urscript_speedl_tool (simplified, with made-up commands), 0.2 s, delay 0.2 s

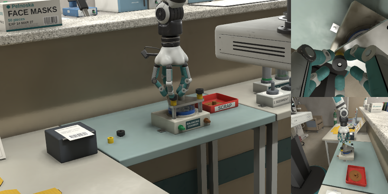R 65 395 1500, 0 100 0, 100 0 9, 38, tips 0 -27 147, 26 -9 147, 16 22 146, -15 22 147, -25 -7 147. Base. Camera 532, -2 26 96, 100 6 0

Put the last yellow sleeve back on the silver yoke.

speedl(in_tool([-0.011, -0.191, -0.034, -0.01, 0.00, -1.56]), a=5)
rq_move(195)
set_thumb([0.000, 0.000, 0.000])
set_index([0.000, 0.000, 0.000])
set_middle([0.000, 0.000, 0.000])
set_ring([0.000, 0.000, 0.000])
set_little([0.000, 0.000, 0.000])
set_base([0.000, 0.000, 0.00])
